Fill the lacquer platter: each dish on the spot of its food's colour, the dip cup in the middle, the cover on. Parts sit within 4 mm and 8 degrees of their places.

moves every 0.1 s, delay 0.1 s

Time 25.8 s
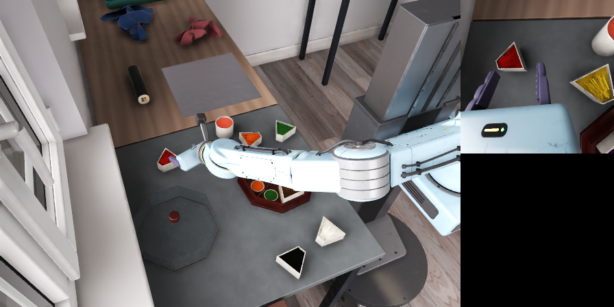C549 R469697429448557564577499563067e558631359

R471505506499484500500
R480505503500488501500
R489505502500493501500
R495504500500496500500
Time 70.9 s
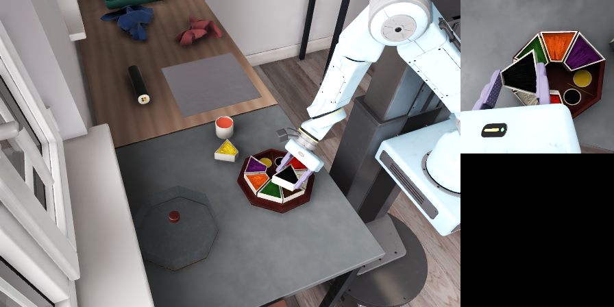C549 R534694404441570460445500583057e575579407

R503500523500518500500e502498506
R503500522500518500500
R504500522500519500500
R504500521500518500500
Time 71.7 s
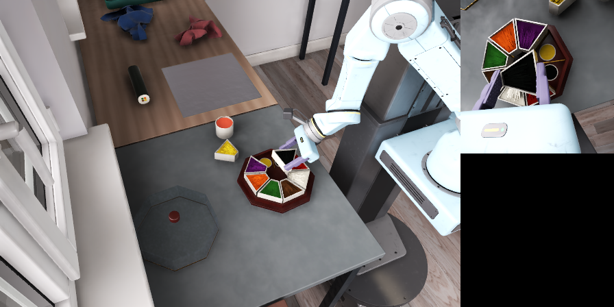C549 R537694423429570498498501600057e575579407

R504501519500518500500
R504503517499518500500
R504505514500516500500
R503504509500512500500
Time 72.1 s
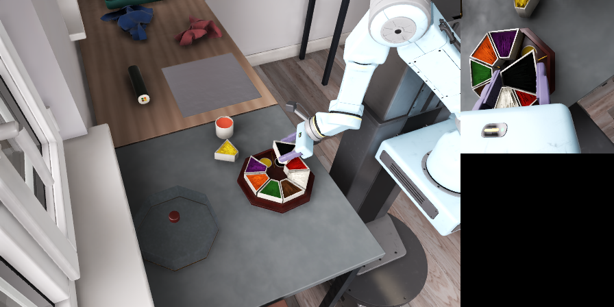C549 R539695430431570517525501597057e574580405

R502504505500507500500
R500503502500503500500
hold
R500500499
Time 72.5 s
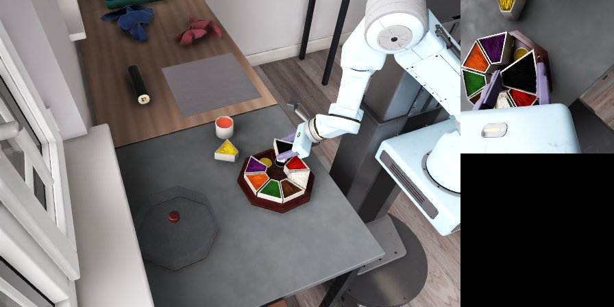C549 R539697432432570522531501595057e573581403

hold
hold
R500500500
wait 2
R500502501500501500500
R500504501500502500500
R500508500
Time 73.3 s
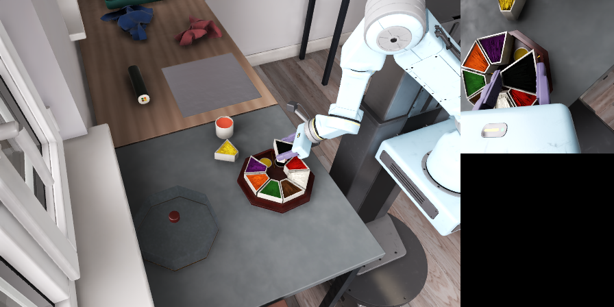C549 R539698432433570522532501595057e572582403

R500512500
R500515500
R500514500e490514505
R500511500
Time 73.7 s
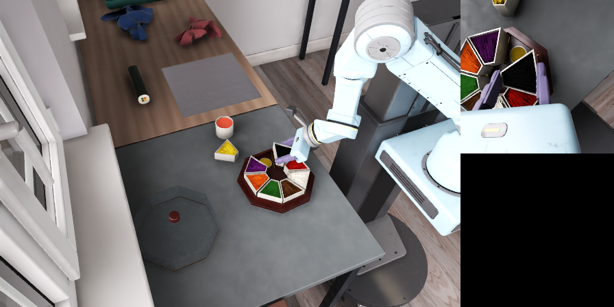C549 R539703432433570523533501594057e567588403

R500509501
R500505500
R501502500
R500501500
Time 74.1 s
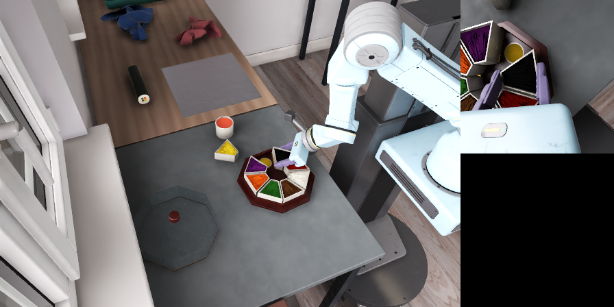C549 R539706432433570523533501594057e566591404

hold
hold
R500500500500500501510
R500500500500500501509
hold
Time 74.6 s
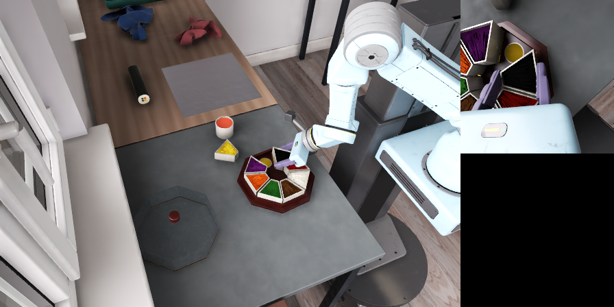C549 R539706432432570523533501594067e566591404

hold
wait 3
R501495502
R501490503
R500484502
